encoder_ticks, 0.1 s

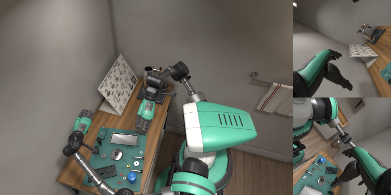R joints 122 47 -70 114 128 -75 -26, 327 -21 1238, 22 7 -97, -19 98 3, 96, tips 15 -12 123, 21 106 124, 4 106 125, -13 107 122, -28 104 102. L joints 82 25 -43 65 108 -67 -73, 643 31 1162, 42 -50 -76, 14 86 -49, 96, tips 15 12 123, 21 -106 124, 4 -106 125, -13 -107 122, -28 -104 102. Torso joints 252. Base. Camera 169 501 2084, 18 -62 -76, -95 -30 2
3433,2577,1253,3350,3508,1196,1753,96,15,-12,123,21,106,124,4,106,125,-13,107,122,-28,104,102,2979,2332,1563,2792,3280,1291,1222,96,15,12,123,21,-106,124,4,-106,125,-13,-107,122,-28,-104,102,252,0,0,2048

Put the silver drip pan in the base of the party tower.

3434,2577,1254,3350,3507,1196,1753,87,15,-12,123,17,106,124,4,64,109,-12,67,114,-26,79,107,2979,2332,1563,2793,3280,1291,1222,96,15,12,123,21,-106,124,4,-106,125,-13,-107,122,-28,-104,102,252,0,0,2048
